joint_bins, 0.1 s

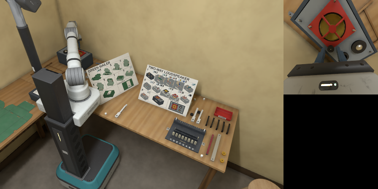R joints -39 70 40 0 70 169, 645 466 957, -1 0 -100, -76 65 0, 38. Torso joints 599. Base. Camera -755 -782 2012, 68 26 -68, 40 -92 5

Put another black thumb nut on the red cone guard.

130 114 149 128 121 123 88 128 128 128 128
